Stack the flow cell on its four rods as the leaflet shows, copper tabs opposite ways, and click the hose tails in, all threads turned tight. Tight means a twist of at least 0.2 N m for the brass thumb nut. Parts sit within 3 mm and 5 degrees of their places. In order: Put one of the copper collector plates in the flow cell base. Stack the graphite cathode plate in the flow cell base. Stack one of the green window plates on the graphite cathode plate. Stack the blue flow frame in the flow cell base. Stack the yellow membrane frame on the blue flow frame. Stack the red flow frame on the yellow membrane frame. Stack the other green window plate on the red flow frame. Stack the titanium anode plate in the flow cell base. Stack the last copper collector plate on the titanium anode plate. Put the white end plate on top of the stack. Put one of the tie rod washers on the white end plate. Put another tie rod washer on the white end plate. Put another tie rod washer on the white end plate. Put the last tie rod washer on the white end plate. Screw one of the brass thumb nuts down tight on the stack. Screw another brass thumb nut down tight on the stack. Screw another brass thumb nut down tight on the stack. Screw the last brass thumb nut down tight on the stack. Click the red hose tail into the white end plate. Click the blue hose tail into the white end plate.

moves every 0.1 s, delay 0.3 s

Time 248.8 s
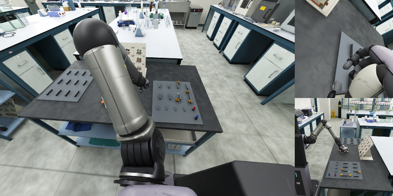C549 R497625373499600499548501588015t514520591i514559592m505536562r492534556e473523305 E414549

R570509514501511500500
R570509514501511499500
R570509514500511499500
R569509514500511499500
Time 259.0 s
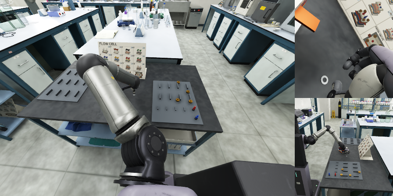C549 R474640385500600500482500598015t514520591i514558592m505536562r492534556e459545314 E414549

R501520500
R501518500
R500512500
R500506499
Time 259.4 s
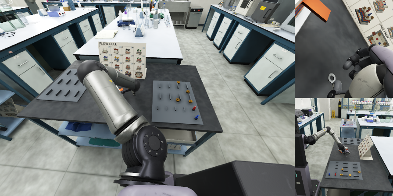C549 R474647385500600503482497598015t514520591i514558592m505536562r492534556e456552315 E414549

hold
hold
hold
Rt500505500i500495500
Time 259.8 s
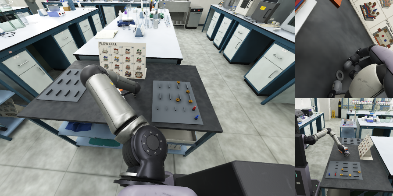C549 R475652386499600503482497598015t514520590i514558592m505536562r492534556e455556317 E414549

hold
hold
Ri500495500
hold
Rt500501500i500495500
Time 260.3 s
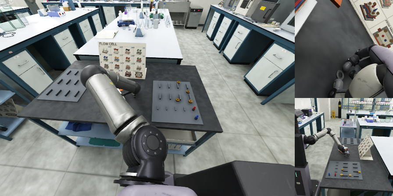C549 R475652386499600503482497598009t514524590i515555591m505536562r492534556e455556317 E414549

Rt500502500i500495500
Rt500503500
Rt500501500
Ri500498499r500500499
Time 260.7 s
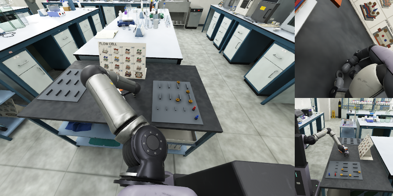C549 R475652386499600503482497598005t514526590i515550591m505536562r492534556e455556317 E414549

Rt501502498i501497498m500500497r500500497
hold
Rt501504499i501496499
Rt500504499m500500497r500500498
Rr500500498
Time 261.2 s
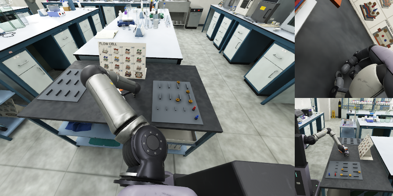C549 R475652386499600503482497598004t515526590i515549591m506536561r492534554e455556317 E414549

Ri500496498m500500497r500500498
hold
Rm500500498r500501498
hold
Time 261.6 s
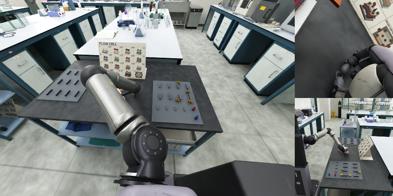C549 R475652386499600503482497598004t515526590i516549592m506536557r492534551e455556317 E414549

hold
R500494499
R500489499
R499484499t500503499m500501500
R498481498i501497499
R496474496500502500500m500500501r500500501
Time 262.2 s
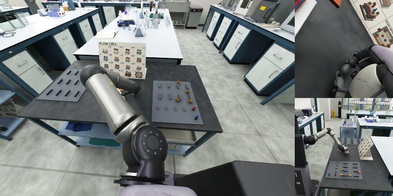C549 R475651385499600503482497598004t515526590i515549592m506536555r492535549e455556316 E414549

R492465494500503500500
R487453491500505500500e506456478
R482444489499506500500e514446473
R478443485499509500500e524441471
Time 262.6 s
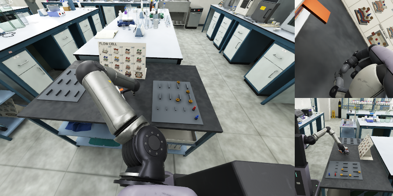C549 R474644385499600503483497598004t515526591i516549592m506537556r492535549e455551314 E414549

R475449482499511499500e541440477
R467465479499515499500e555449489
R460482475499518500500i500497498m500500501e545468498
R461499476499517500500t500504498i500496498
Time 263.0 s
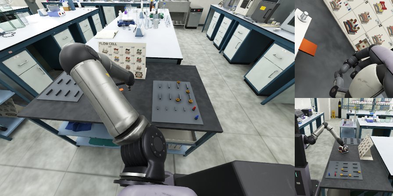C549 R468627381499600502491498600004t515526591i516549592m506537556r492535550e458535306 E414549

R469511480499513500500i500495498m500501500
R481512487499508499500m500501499r500500499
R491508493t501505498
Rt501504499i501497499
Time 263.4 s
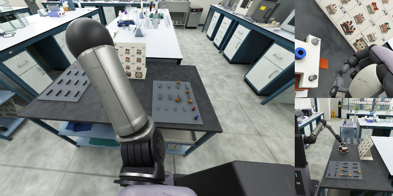C549 R455622374500600501510499600004t514526591i515549592m506536557r492535550e471522303 E414549

Rt501503499
Rm500499501r500500501
Ri500497498
R500500499
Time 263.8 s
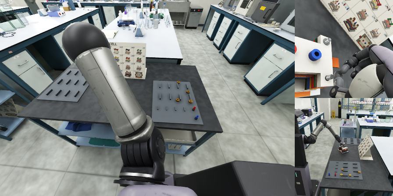C549 R452625371501600500515500599005t514526591i515548592m506537556r492535549e469524303 E414549

R499502500
R499504500
R499505500
R499505499
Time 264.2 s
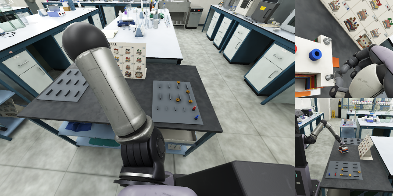C549 R452625371501600500515500599004t515526591i515548592m506536557r492535550e469524303 E414549

R500505499
R500504499
R500503499
R500503499
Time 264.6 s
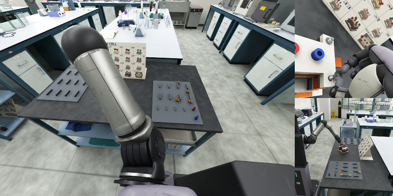C549 R452627372500600500515500599004t515526591i515548592m506536557r492535550e467525303 E414549

R500503499
R500503499
R500503499
R500504499
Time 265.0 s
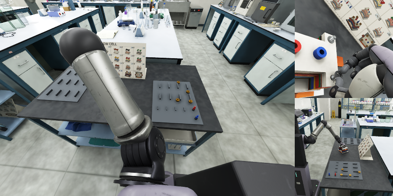C549 R452628372501600500515500599004t515526591i515548592m506536557r492535550e465526303 E414549

R500505499
R500504499
hold
hold
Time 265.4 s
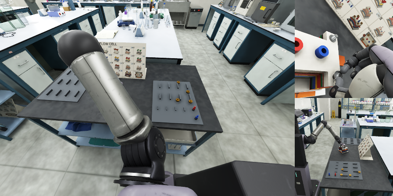C549 R452629372501600500515500599004t515526591i515548592m506536557r492535550e464527303 E414549

R501500499
hold
hold
Rt500503499
Rt500501500i500499500
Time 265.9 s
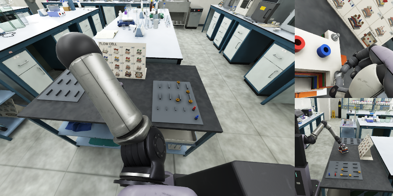C549 R452630372500600500515500599004t515526591i515548592m506536557r492535550e462528303 E414549

Rt500499500i500501500
Rt500498500i500502500
Rt500496500i500504500
Rt500496500i499508500m500500502r500499502
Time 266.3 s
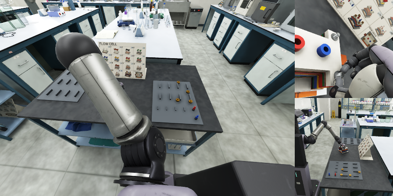C549 R452631372501600500515500599004t515526591i515548592m506536557r492535550e462529303 E414549

Rt500498500m500500504r500499504
Rm500500504r500499504
Rm500500503
Rm500500502r500500502
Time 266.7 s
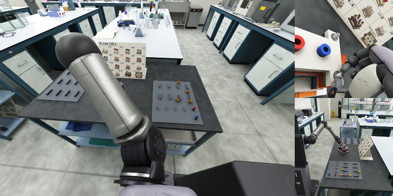C549 R452631372501600500515500599009t515523591i515552592m506536557r492535550e462529303 E414549

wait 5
R501499499
hold
hold
hold
R500489500
R500480499
